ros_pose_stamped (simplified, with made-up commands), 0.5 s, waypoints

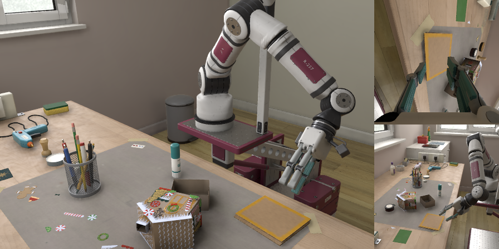R 555 538 68, 71 -1 -71, 71 0 71, 45. Camera 1240 943 546, -59 -71 -37, -76 65 -4
pose: {position: {x: 0.5551, y: 0.5382, z: 0.0683}, orientation: {x: 0.656, y: 0.651, z: 0.268, w: 0.273}}
gripper: {position: 0.0451}

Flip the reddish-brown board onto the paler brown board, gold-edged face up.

pose: {position: {x: 0.5317, y: 0.5380, z: 0.1229}, orientation: {x: 0.658, y: 0.650, z: 0.269, w: 0.271}}
gripper: {position: 0.0650}
